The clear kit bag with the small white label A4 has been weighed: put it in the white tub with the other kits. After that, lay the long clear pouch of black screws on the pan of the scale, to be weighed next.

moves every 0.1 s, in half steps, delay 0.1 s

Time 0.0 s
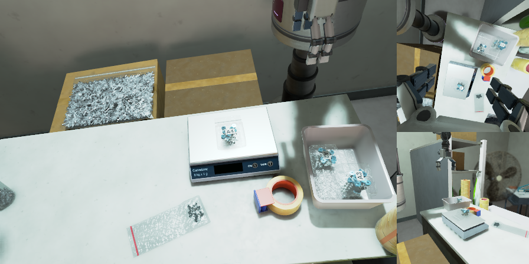C554 R553621396500600500506500400120e573518466

hold
R488496497500490500500
R471492492500474500500
R445486487500450500500
R421480481500428500500
R403476478500414500500
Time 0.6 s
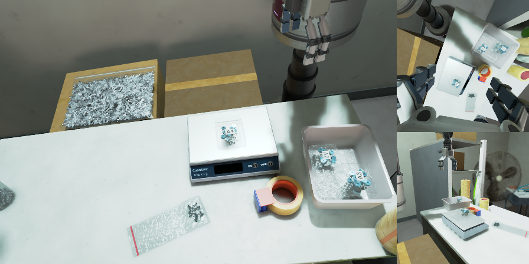C554 R546619394500600500530500404120e570519465

R394474474500406500500
R391474475500402500500
R391472475500402500500
R395474476499404502500
R399474476499408502500
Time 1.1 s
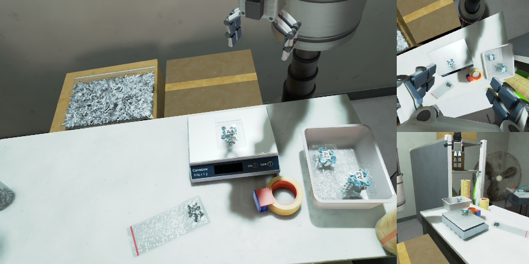C554 R519612388501600500590499456120e558528459

R417480480499424502500
R439486485499444502500
R466492492499466502500
R486496496
hold
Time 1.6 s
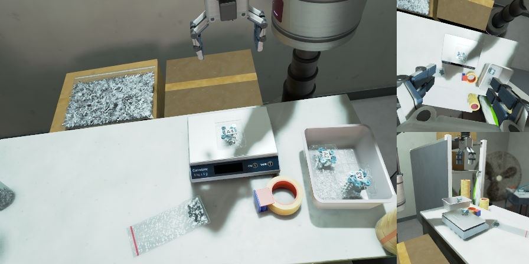C554 R503609385500600500600500506120e548540454

hold
R500500500
hold
R500502500
R500508500e498510499
R500518500e498520499
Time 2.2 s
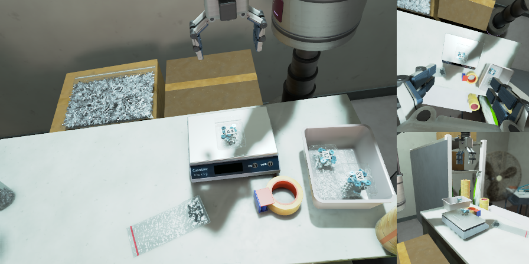C554 R503609385500600500600500506120e547540454

R500526500e498530499
R500534500e500536500
R500542500e500544500
R500552500e500548500
R500558500e498550499
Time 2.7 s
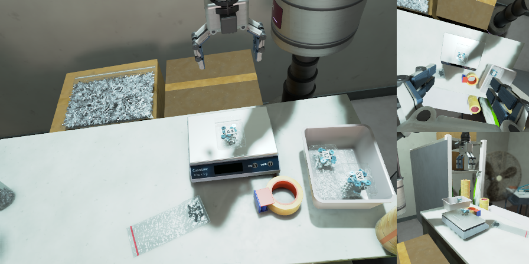C554 R503617385500600500600500506120e547548454

R500558500e498550499
R500554500e500550500
R500550500e500550500
R500550500e500550500
R500548500e500550500
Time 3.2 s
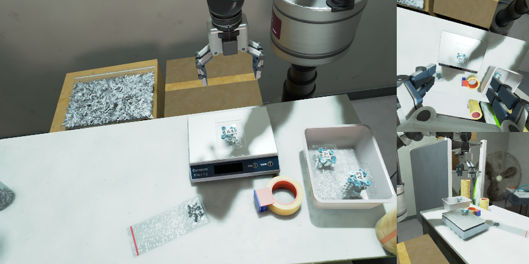C554 R503631385500600500600500506120e547560454

R500550500e500550500
R500550500e500550500
R500550500e500550500
R500546500e500550500
R500546500e500550500
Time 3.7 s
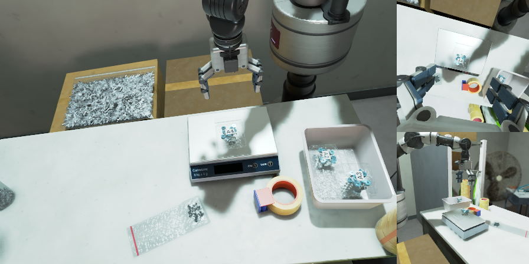C554 R503644385500600500600500506120e547573454

R500548500e500550500
R500550500e498550499
R500550500e498550499
R500552500e498550499
R500550500e500550500
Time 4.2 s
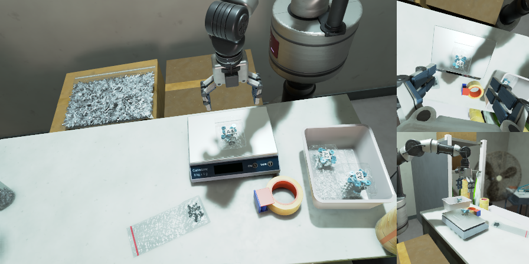C554 R503656385500600500600500506120e547585454

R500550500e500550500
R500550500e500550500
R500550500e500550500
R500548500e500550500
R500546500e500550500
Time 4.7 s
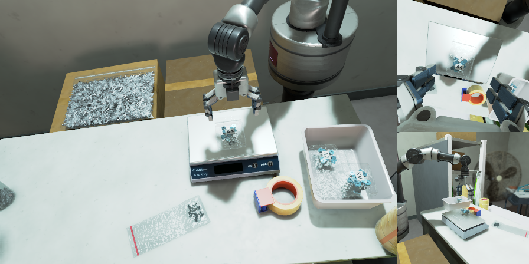C554 R503669385500600500600500506120e547598454

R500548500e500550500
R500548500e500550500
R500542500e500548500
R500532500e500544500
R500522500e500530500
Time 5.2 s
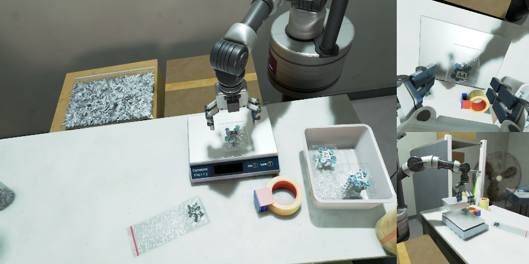C554 R503680384500600500600500506120e547610454

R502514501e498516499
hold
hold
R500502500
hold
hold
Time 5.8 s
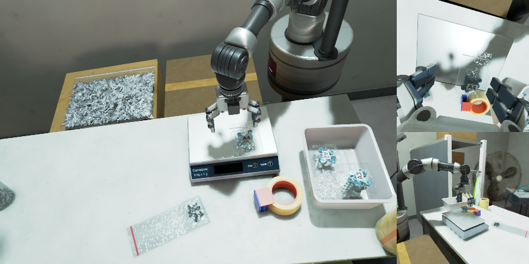C554 R503682385500600500600500506120e548614454

R515500491
R530502480
R545516471
R546534470
R531552479
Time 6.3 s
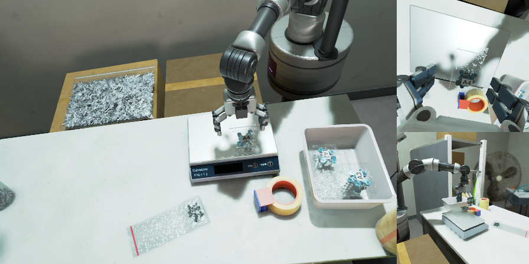C554 R510684381500600500600500506120e550614452

R513560490
R503556499
R500544500
R500524500
hold
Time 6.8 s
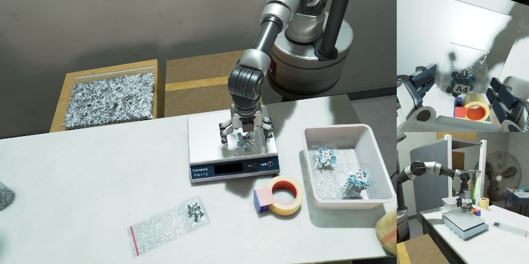C554 R512696378500600500600500506120e551617450

hold
R500500500500500500483
R500500500
hold
hold
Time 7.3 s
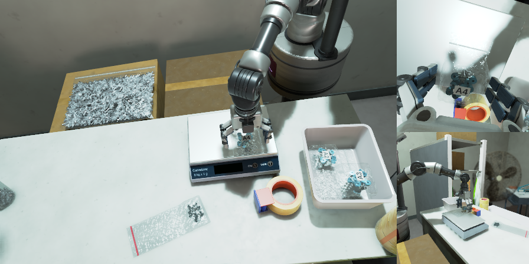C554 R512697379500600500600500506114e551617450

hold
hold
R500500500500500500483
hold
hold
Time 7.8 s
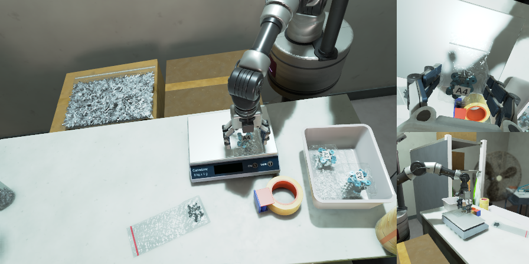C554 R512697379500600500600500506102e551617450

hold
hold
hold
R500502500501500498490
R500502500501500498490
R500502500500500500490
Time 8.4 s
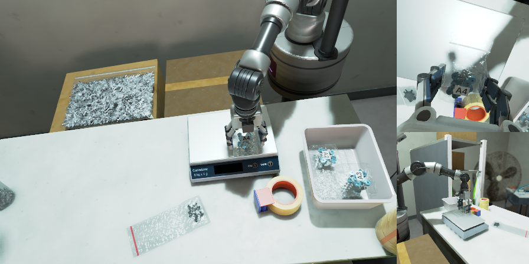C554 R512696379500600500600500506087e551617449

R500502500500500500490
R500502500500498500490
R500502500
R500502500500500500500
hold
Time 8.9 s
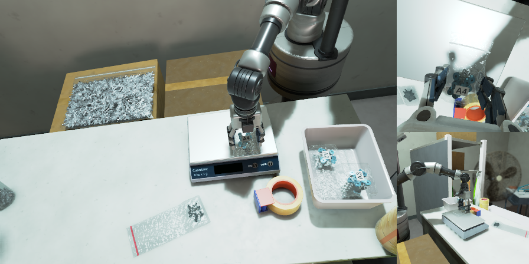C554 R512696379500600500600500507072e551617450

hold
R500502500500500500490
R500502500500500500490
R500502500500500500490
R500504500500500500490
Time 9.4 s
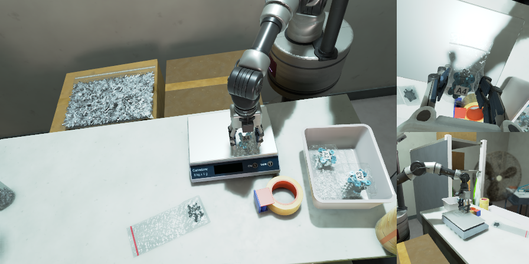C554 R512696379500600500600500506064e551617450

hold
R502504501501500498493
hold
R500506500
hold
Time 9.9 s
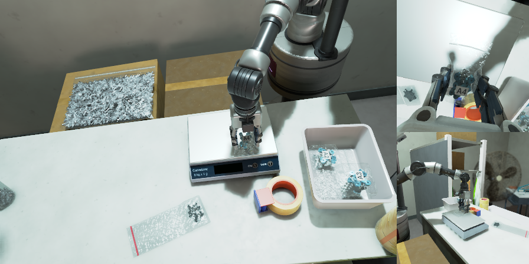C554 R512696379500600500600500506055e551617450

hold
R500504500500500500496
R500504500500500500509
hold
hold
hold
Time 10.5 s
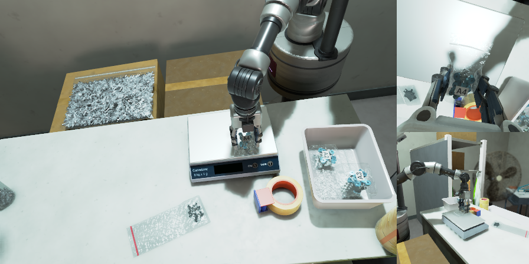C554 R512696379500600500600500507056e551617450

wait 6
R500484500
R500460500
R503426499500502500500
R508402497500506500500
R531394494502522501500
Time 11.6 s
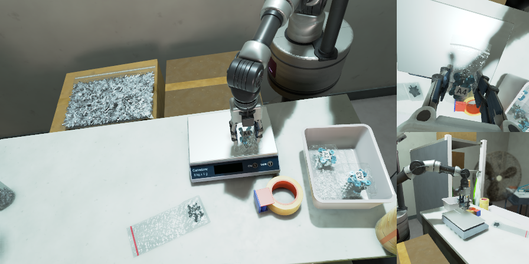C554 R513686379500600500600500505056e551616450

R559404490502542501500
R589432486503562499500
R607464483503578499500
R615488482505584498500
R619498482503586497500
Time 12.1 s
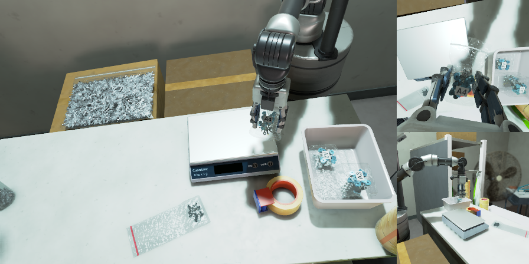C554 R531669376501600502592500460056e560610451

R616500483503586497500
R616500483502586496500
R617500481502588496500
R617502481502586496500
R610516482502582496500
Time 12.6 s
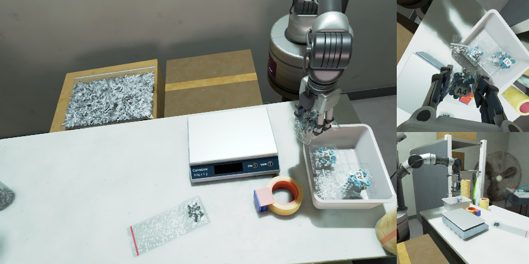C554 R561669371504600502540500408056e573605450

R599534484500574496500
R568560490499552497500
R533574495499526497500
R509584499501510498500
R500584500
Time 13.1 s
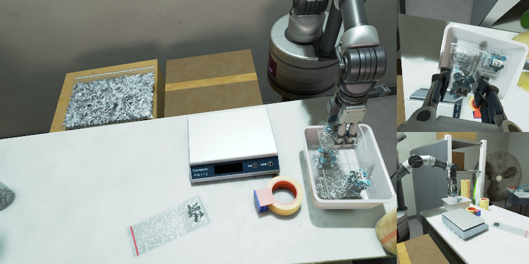C554 R578682368506600500496500400056e581605449

R500582500
R500578500
R499566502
R499550502
R498526499
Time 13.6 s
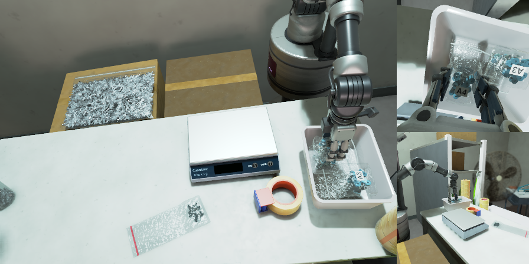C554 R578701368507600500495501400056e581610446

hold
hold
hold
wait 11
R500502500500500500532
R499498497
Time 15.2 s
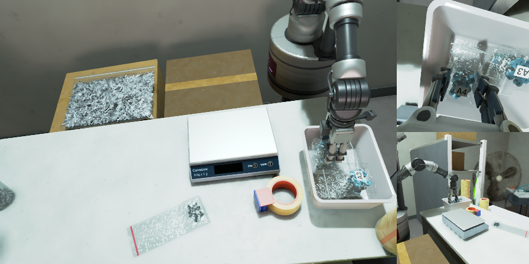C554 R578703368507600500495500400056e581611445

R499482497
R497460497
R496434500
R496422500
R496430500
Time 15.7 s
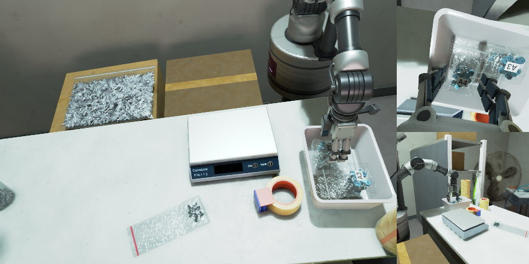C554 R577694368507600500495500400087e581609446

R496450498
R498474499
R500490500
hold
hold
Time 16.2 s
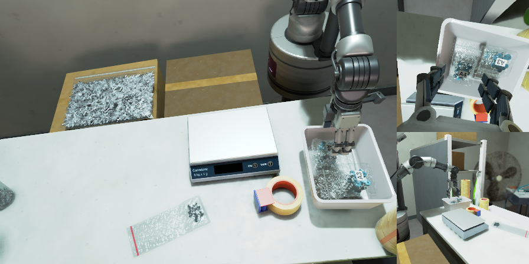C554 R577685368507600500495500400088e581607448

hold
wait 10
R493496501500488500500
R485492504500472500503
R473488506500452500500
R466484509500438500504
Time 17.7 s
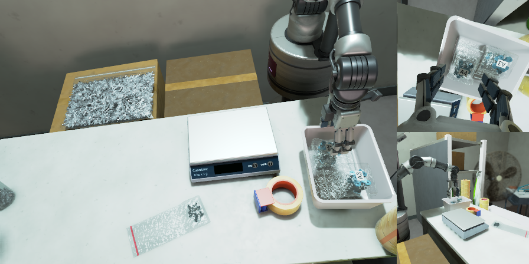C554 R575684368507600501508500400089e580607448

R458484510500426500500
R454482511500420500500
R452486510500416500500
R450490511500416500503
R448494515503416499500
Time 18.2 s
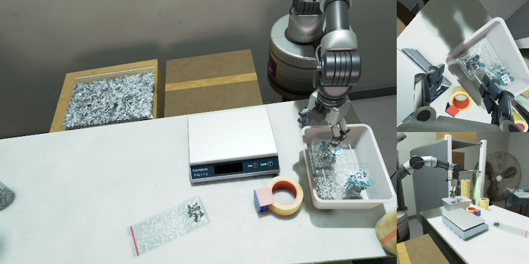C554 R564680371505600504568500426093e576607448

R448496519505416498500
R446500525508416497500
R443504530512416497503
R436506533516416498500
R429508533519418502500
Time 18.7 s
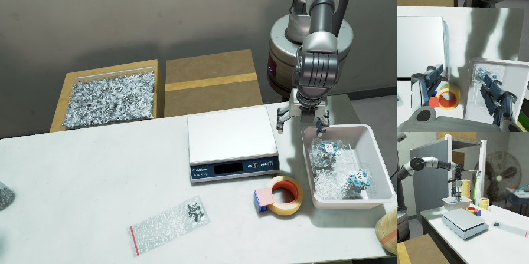C554 R551680377501599513600500490098e570610447

R419510532520420504500
R409512528521420507503
R400512520521420511500
R394514509522420514500
R388514493521420518500
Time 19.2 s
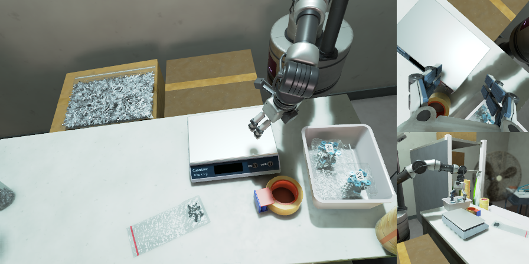C554 R528683383482595526582500557101e565615445

R384516481517420521503
R385516464513420525500
R387514449510420526500
R393516430507420529500
R402520414504420530503
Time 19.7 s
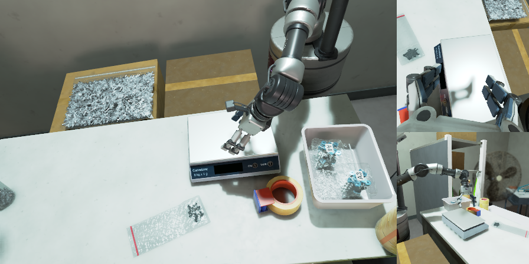C554 R500687376450585515528500596104e561621443

R415520398498418530500
R428524389494420528500
R443528380490418528500
R458536375487420529503
R465546380484428528500
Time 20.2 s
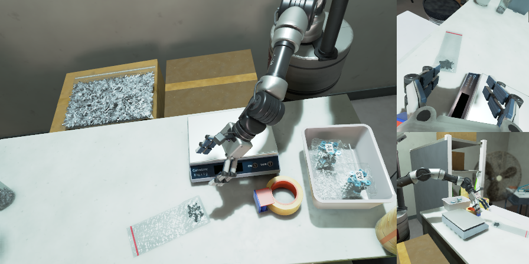C554 R481693350435571472461499592108e556628441

R464556395481440524500
R456566420480458522500
R452566444479474517500
R458556467484486513500
R467540479488494508500
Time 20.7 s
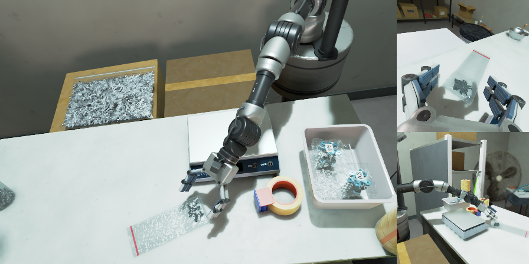C554 R471707330440553440429499570110e547648439

R483520488
R493508495
hold
hold
hold
